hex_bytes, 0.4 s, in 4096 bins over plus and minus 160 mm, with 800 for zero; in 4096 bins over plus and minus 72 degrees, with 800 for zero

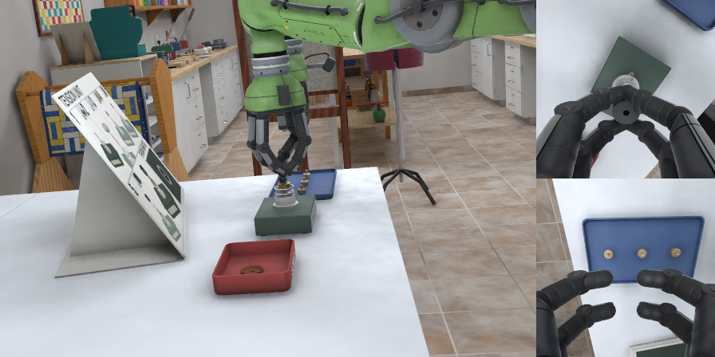R 30 239 1373, 0 100 0, -13 0 -99, 21, tips 19 -19 131, 18 18 130, -18 19 131, -18 -18 131. L -3 251 1115, 1 100 0, 93 0 36, 0, tips 20 1 145, 18 -6 146, -18 -2 145, -18 4 146. Base. Camera 1262, -2 24 97, 99 10 0

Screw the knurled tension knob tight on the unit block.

800800800800800800D478008008008008008008008008008008008008007FE800805802638D1B7FA9088218007028318006E583D80090D831800800800
